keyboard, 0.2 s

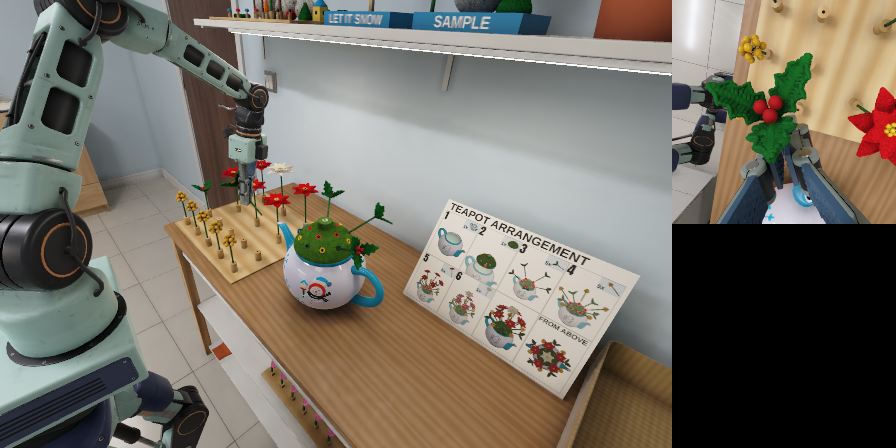R -245 437 818, -14 99 -6, 31 10 95, 2. Base. Camera 666, 2 53 84, 100 -4 0

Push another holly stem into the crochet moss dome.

> d40 r10 s40 k7 q6 l4 x2
